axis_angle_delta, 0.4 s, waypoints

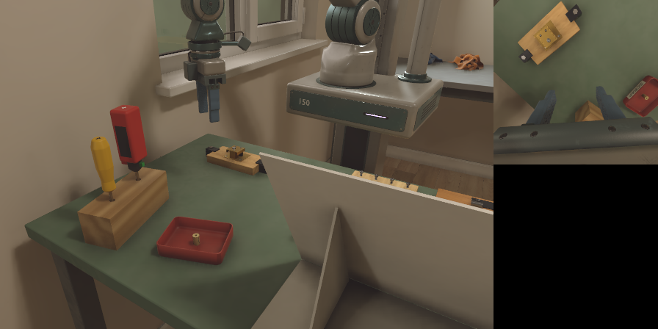R 469 -148 179, 0 0 -100, 46 89 0, 62. Base. Camera 1023 385 426, -71 -55 -45, -61 79 -1

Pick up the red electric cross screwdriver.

position: 10.0 0.3 6.9; rotation: 0.00 0.01 -1.00 24.9
base: 0.0 0.0 0.0
